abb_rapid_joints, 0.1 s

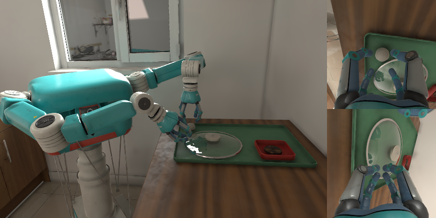R joints 95 7 -58 71 -111 56 -116, 503 233 62, 25 69 -68, 89 12 45, 13, tips 0 -14 123, 13 0 123, 0 13 123, -13 0 123. L joints 93 94 -70 122 -71 91 150, 388 351 65, -2 0 -100, -17 99 0, 56, tips 0 35 123, 34 0 123, 0 -34 123, -34 0 123. Torso joints 247. Base. Camera 1089 -251 433, -79 52 -33, 56 83 -4
T_ROB_R: MoveAbsJ [94.5,6.9,-57.9,71.1,-110.9,56.1,-116.0], vmax, fine, tool0;
T_ROB_R: g_MoveTo 13.0;
T_ROB_R: Set_thumb [0.0,-13.5,123.0];
T_ROB_R: Set_index [13.0,0.0,123.2];
T_ROB_R: Set_middle [0.0,12.8,123.1];
T_ROB_R: Set_ring [-13.5,0.0,123.3];
T_ROB_L: MoveAbsJ [92.9,93.6,-69.6,122.3,-70.8,91.3,150.3], vmax, fine, tool0;
T_ROB_L: g_MoveTo 56.1;
T_ROB_L: Set_thumb [0.0,35.0,123.2];
T_ROB_L: Set_index [34.3,0.0,123.1];
T_ROB_L: Set_middle [0.0,-34.5,123.0];
T_ROB_L: Set_ring [-34.1,0.0,123.4];
Set_torso [247.1];
Set_base [0.0,0.0,0.0];

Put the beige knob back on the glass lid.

T_ROB_R: g_MoveTo 13.1;
T_ROB_R: Set_thumb [0.0,-13.6,123.0];
T_ROB_R: Set_index [13.3,0.0,123.3];
T_ROB_R: Set_middle [0.0,12.9,123.5];
T_ROB_R: Set_ring [-14.0,0.0,123.4];
T_ROB_L: MoveAbsJ [90.8,93.5,-70.3,122.8,-72.7,89.2,149.9], vmax, fine, tool0;
T_ROB_L: g_MoveTo 56.0;
T_ROB_L: Set_thumb [0.0,35.0,123.8];
T_ROB_L: Set_index [35.2,0.0,123.6];
T_ROB_L: Set_middle [0.0,-34.3,123.5];
T_ROB_L: Set_ring [-34.5,0.0,123.5];
